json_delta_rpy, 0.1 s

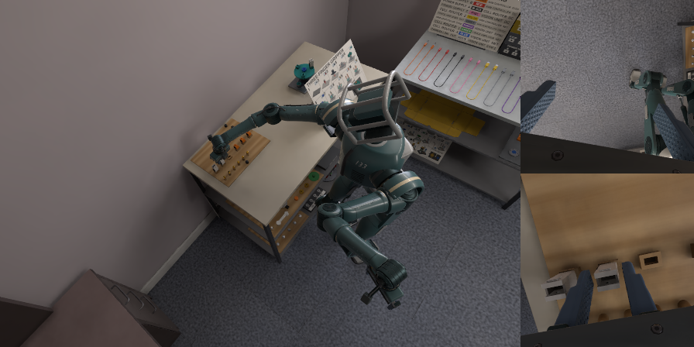R 603 -497 65, 12 -23 -97, -89 -45 -1, 34. L 314 475 379, 0 0 -100, 0 -100 0, 110. Base. Camera 601 585 1548, -9 -51 -85, -90 41 -15

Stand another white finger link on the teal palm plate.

{"right": {"position": {"x": 0.0, "y": 0.0, "z": -0.3}, "grip": 0.13}}
